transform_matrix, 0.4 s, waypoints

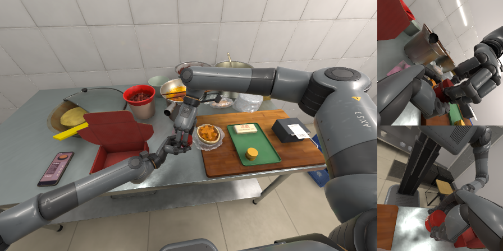R 494 -57 178, -1 2 -100, -81 59 1, 38, tips 17 22 123, 26 76 125, 6 77 124, -14 43 56. L 491 -54 141, -2 -100 1, -99 2 13, 24, tips 18 -18 123, 26 -73 125, 6 -44 64, -13 -42 57. Base. Head -8 46. Camera 130 -11 628, 69 -10 -72, -14 -99 0
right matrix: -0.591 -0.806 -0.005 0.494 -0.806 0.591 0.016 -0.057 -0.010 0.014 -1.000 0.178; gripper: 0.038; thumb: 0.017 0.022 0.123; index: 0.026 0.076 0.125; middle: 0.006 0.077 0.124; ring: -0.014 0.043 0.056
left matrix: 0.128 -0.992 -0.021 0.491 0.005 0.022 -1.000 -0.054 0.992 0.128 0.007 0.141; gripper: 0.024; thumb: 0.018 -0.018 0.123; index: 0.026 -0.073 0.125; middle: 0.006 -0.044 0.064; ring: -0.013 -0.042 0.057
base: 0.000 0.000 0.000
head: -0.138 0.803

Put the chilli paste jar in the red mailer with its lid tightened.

right matrix: -0.904 -0.427 0.000 0.494 -0.427 0.904 0.017 -0.058 -0.007 0.015 -1.000 0.178; gripper: 0.023; thumb: 0.019 0.046 0.117; index: 0.025 0.062 0.122; middle: 0.006 0.061 0.120; ring: -0.013 0.042 0.057
left matrix: 0.121 -0.992 -0.022 0.490 0.006 0.023 -1.000 -0.055 0.993 0.121 0.008 0.141; gripper: 0.009; thumb: 0.021 -0.046 0.116; index: 0.024 -0.044 0.115; ring: -0.013 -0.041 0.057
